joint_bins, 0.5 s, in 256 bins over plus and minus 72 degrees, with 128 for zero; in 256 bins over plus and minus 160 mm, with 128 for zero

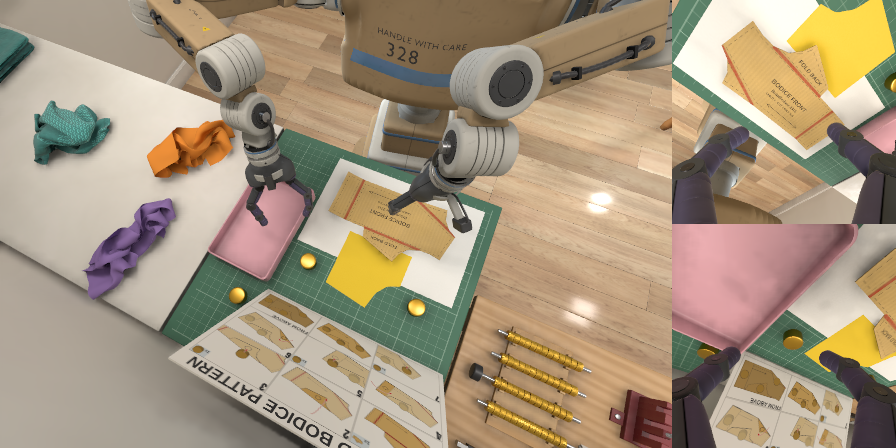R joints 117 43 -105 111 -67 0 44, 476 -235 897, 37 18 -91, -43 90 0, 76, tips 0 -50 147, 0 42 147. L joints 128 -7 -115 66 -70 53 -67, 412 25 959, -13 -15 -98, 61 -79 4, 75, tips 0 50 146, 0 -42 147. Torso joints 385. Base. Camera 682 -25 1522, -31 -15 -94, -25 97 -7

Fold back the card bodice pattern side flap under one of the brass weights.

120 125 124 99 136 133 102 104 128 137 127 128 116 126 113 126 126 107 128 127 148 76 128 116 128 128 143 128 128 128 128 128
